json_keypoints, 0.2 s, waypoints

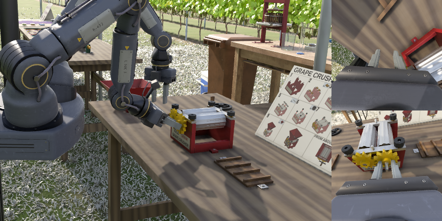R 479 57 90, 82 31 -49, 32 -94 -6, 23. L 436 262 121, 0 0 -100, 86 -51 0, 36. Base. Camera 336 -1292 519, 8 96 -27, 100 -7 4
{"right": {"points": [380.8, 20.2, 148.0, 471.9, 77.7, 90.9, 485.8, 37.1, 88.4]}, "left": {"points": [435.1, 262.2, 241.5, 459.8, 247.9, 121.6, 411.6, 276.2, 121.3]}, "base": [0.0, 0.0, 0.000]}

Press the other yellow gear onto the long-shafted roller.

{"right": {"points": [407.2, 29.7, 148.5, 502.3, 75.7, 90.6, 508.7, 56.8, 89.7]}, "left": {"points": [432.1, 260.6, 243.1, 456.8, 246.4, 123.3, 408.8, 274.9, 123.0]}, "base": [-1.0, -0.4, -0.001]}
